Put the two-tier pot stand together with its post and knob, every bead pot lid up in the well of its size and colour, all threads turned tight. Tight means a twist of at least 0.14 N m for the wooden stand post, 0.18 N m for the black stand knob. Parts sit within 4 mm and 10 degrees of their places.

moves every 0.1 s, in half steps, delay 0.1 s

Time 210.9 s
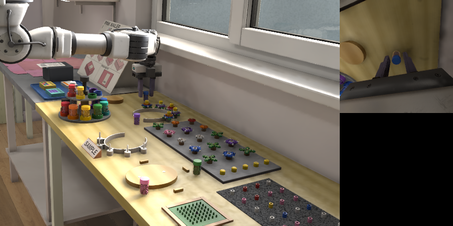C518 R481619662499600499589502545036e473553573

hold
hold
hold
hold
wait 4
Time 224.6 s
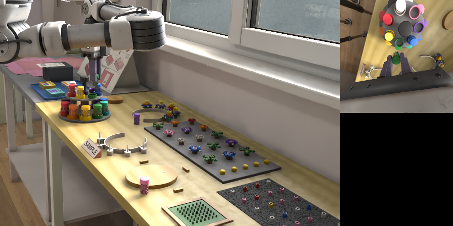C518 R439589599499600499531502595021e486535525

R494526508
R500520500
R501514498
Re500496497
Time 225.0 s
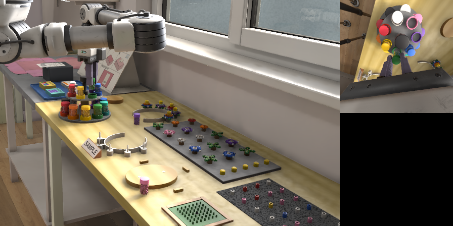C518 R437593602498600499531501595021e486538526

R500504500
hold
hold
hold
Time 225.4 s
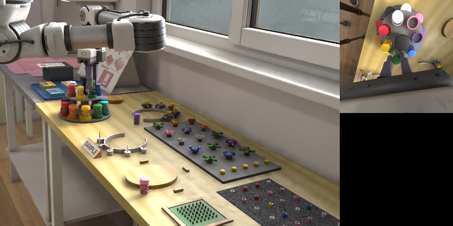C518 R437594602498600499531501595021e486537526

R502506501
R503514503
R503518503
R500518500
R500516500
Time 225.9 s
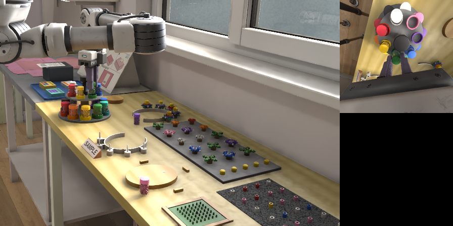C518 R437597602498600499531501595021e487539526

R500514500
R500510500
R498508499498500499510
R500504500498500499507
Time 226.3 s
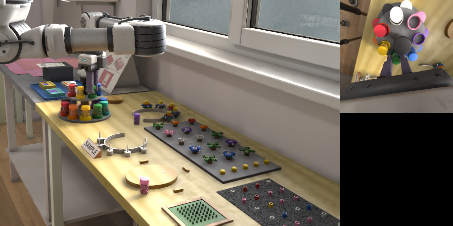C518 R437599602498600499531501595021e487540527

R500502500500500500500
hold
hold
hold
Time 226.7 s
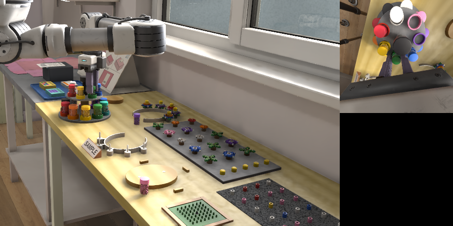C518 R437600602499600499531502595028e487540527

hold
hold
R500486500500504500500
R500470500500510500500
R504450495500520500500
